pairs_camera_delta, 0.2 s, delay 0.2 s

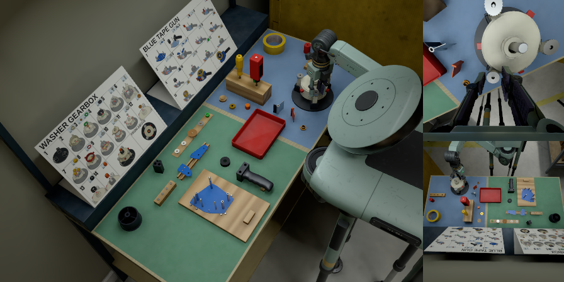R 418 -202 1641, 9 59 80, 90 -40 19, 32. Base. Camera 1343, -10 -59 -80

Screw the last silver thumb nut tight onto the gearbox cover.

position x=+0 y=+0 z=+0 rotation rx=-5.1 ry=-32.3 rz=-43.7 | base forward=+0 left=+0 turn_left=+0.0
